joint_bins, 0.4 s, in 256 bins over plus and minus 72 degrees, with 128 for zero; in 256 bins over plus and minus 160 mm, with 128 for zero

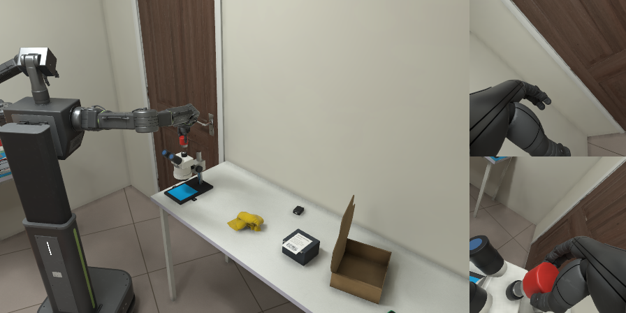R joints 66 116 -80 98 133 -58 -67, 306 -552 324, 0 -1 -100, 82 57 0, 36, tips 12 13 104, 20 62 105, 5 62 105, -9 36 47, -18 35 43. L joints 107 69 -74 123 72 -73 48, 503 231 551, 33 -7 -94, -93 16 -34, 64, tips 12 -1 105, 20 -78 105, 5 -78 106, -8 -33 55, -18 -33 49. Torso joints 854. Base. Camera -1392 -1048 1156, 87 12 -47, 13 -99 0

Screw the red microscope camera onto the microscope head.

128 127 124 128 129 131 125 68 129 128 128 128 128 128 128 128 128 128 128 128 128 128 128 128 128 128 128 128 128 128 204 128 128 128 128 128 128 128 128 128 128 128 128 128 128 128 128 128 128 128
